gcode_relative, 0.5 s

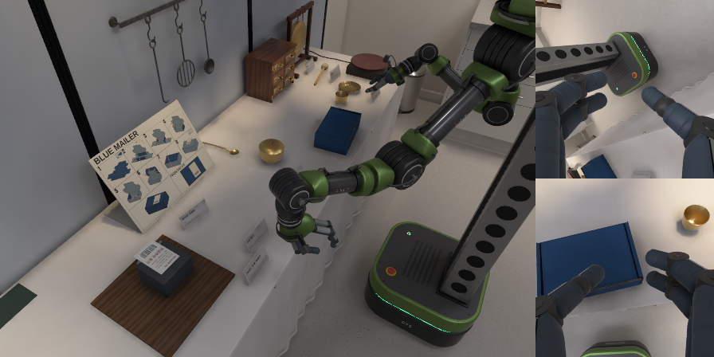R 499 -140 234, 72 0 -70, 0 -100 0, 40, tips 0 -29 146, 12 28 146, -12 28 146. L 302 703 222, -50 -44 -74, 56 49 -67, 33, tips 0 25 145, 12 -25 146, -12 -24 146. Base. Camera 98 1296 1006, 40 -63 -67, -84 -54 1

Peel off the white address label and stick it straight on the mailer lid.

T1 G91 G1 X0.1 Y0.6 Z0.0 A0.0 B0.0 C0.0 S39.6
T2 G91 G1 X-0.2 Y0.4 Z-0.2 A0.0 B0.0 C0.0 S33.2
M100 (base) -20.5 131.7 -9.5
